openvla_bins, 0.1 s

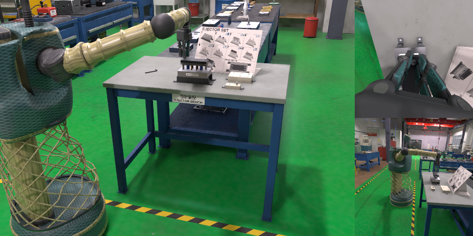R 41 -391 2108, 2 90 43, 61 -35 71, 18. Base. Camera 706, -3 -90 -42

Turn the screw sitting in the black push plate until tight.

125 127 129 130 122 128 41 128 128 128
